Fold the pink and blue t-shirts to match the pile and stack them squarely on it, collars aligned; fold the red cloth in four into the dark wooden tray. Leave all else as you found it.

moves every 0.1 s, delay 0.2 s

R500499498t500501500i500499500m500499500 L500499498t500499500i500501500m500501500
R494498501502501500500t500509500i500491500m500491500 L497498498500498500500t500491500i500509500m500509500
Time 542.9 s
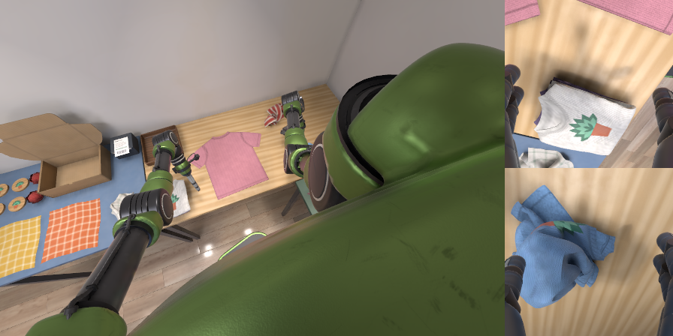C564 R552715395500600500441500581126t500425646i512574647m488574647e539641325 L423715341500600500559500419126t500575645i512426647m488426647e431624277 E464564

R486498505505502499500t500512500i500488500m500488500 L493497498501496501500t500488500i500512500m500512500
R472497511509504498500t500511500i500489500m500489500 L487496499502492502500t500489500i500511500m500511500
R459495516513506497500t500510499i500490499m500490499 L480495499502488504500t500489500i500511500m500511500
R449493518516507497500t500511500i500489500m500489500 L475493499502484504500t500489500i500511500m500511500
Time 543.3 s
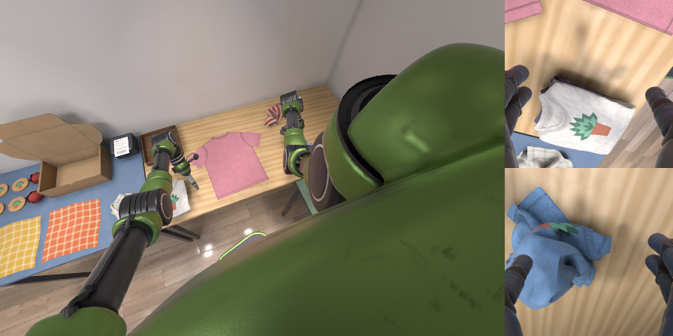C564 R550715396500600503442498582112t500435646i512564647m488564647e538641324 L422715341500600500561501421112t500566646i512436647m488436647e431624277 E464564

R443492518518508498500t500511500i500489500m500489500 L474492498502483504500t500489500i500511500m500511500
R441491515518509500500t500512500i500488500m500488500 L473492497503482504500t500489500i500511500m500511500
R440489512518510501500t500511500i500489500m500489500 L474491496503483504500t500489500i500511500m500511500
R440488507517511502500t500511500i500489500m500489500 L474491495503482504500t500489500i500511500m500511500
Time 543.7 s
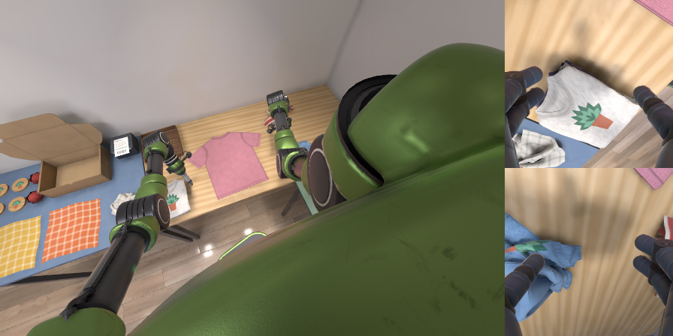C564 R534713403505598519448486584087t500447646i512551647m488551647e533642322 L414713341495600502573505432087t500553646i512448647m488448647e429627274 E464564

R439488504516511503500t500511500i500488500m500488500 L475491494502482503500t500489500i500511500m500511500
R439487500515511504500t500501500i500499500m500499500 L474490493502482503500t500493500i500506500m500506500
R439487496514511505500t500510498i500492499m500492499 L475490492502482503500t500491499i500507499m500507499
R440486492513511506500t500504500i500496500m500496500 L475490491502483503500t500497500i500504500m500504500
